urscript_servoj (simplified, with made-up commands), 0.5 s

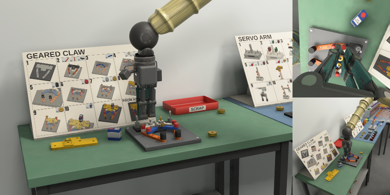R joints 118 16 41 87 -55 -56 -6, 827 -51 848, 1 1 -100, 81 -58 0, 13. Torso joints 569. Base. Camera 55 869 1188, 62 -74 -24, -77 -63 -4
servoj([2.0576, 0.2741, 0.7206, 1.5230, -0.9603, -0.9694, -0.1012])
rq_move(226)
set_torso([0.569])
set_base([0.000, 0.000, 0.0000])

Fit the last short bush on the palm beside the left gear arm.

servoj([2.0570, 0.2965, 0.6929, 1.5541, -0.9742, -0.9431, -0.1046])
rq_move(255)
set_base([0.000, 0.000, -0.0006])
